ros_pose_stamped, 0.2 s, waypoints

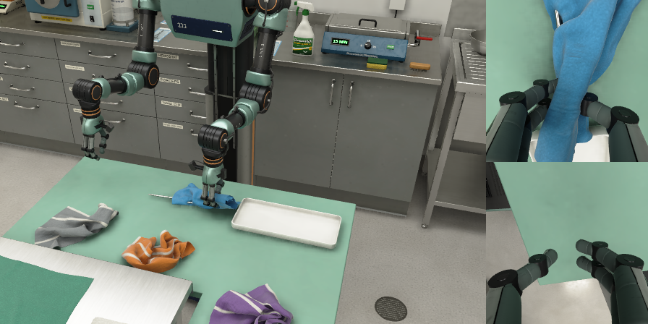R 481 -229 937, 0 0 -100, 100 0 0, 22, tips 0 -21 145, 12 19 146, -12 19 147. L 497 223 883, 0 -1 -100, -100 3 0, 2, tips 0 10 142, 12 -11 146, -12 -7 145. Base. Camera 1655 821 1884, -77 -33 -55, -40 92 1
right_pose: {position: {x: 0.4808, y: -0.2286, z: 0.9366}, orientation: {x: -0.706, y: -0.708, z: 0.001, w: 0.000}}
right_gripper: {position: 0.0224}
right_thumb: {thumb_x: 0.0000, thumb_y: -0.0205, thumb_z: 0.1453}
right_index: {index_x: 0.0115, index_y: 0.0187, index_z: 0.1463}
right_middle: {middle_x: -0.0115, middle_y: 0.0193, middle_z: 0.1466}
left_pose: {position: {x: 0.4969, y: 0.2228, z: 0.8825}, orientation: {x: 0.695, y: -0.719, z: 0.002, w: 0.004}}
left_gripper: {position: 0.0016}
left_thumb: {thumb_x: 0.0000, thumb_y: 0.0097, thumb_z: 0.1419}
left_index: {index_x: 0.0115, index_y: -0.0107, index_z: 0.1460}
left_middle: {middle_x: -0.0115, middle_y: -0.0074, middle_z: 0.1453}
base: {forward: 0.0000, left: 0.0000, turn_left: 0.000}

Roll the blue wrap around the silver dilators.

right_pose: {position: {x: 0.4808, y: -0.2289, z: 0.9366}, orientation: {x: -0.706, y: -0.708, z: 0.001, w: 0.000}}
right_gripper: {position: 0.0223}
right_thumb: {thumb_x: 0.0000, thumb_y: -0.0203, thumb_z: 0.1453}
right_index: {index_x: 0.0115, index_y: 0.0186, index_z: 0.1464}
right_middle: {middle_x: -0.0115, middle_y: 0.0198, middle_z: 0.1468}
left_pose: {position: {x: 0.4969, y: 0.2230, z: 0.8802}, orientation: {x: 0.695, y: -0.719, z: 0.000, w: 0.000}}
left_gripper: {position: 0.0000}
left_thumb: {thumb_x: 0.0000, thumb_y: -0.0050, thumb_z: 0.1350}
left_index: {index_x: 0.0115, index_y: 0.0059, index_z: 0.1381}
left_middle: {middle_x: -0.0115, middle_y: 0.0065, middle_z: 0.1385}
base: {forward: 0.0000, left: 0.0001, turn_left: 0.000}
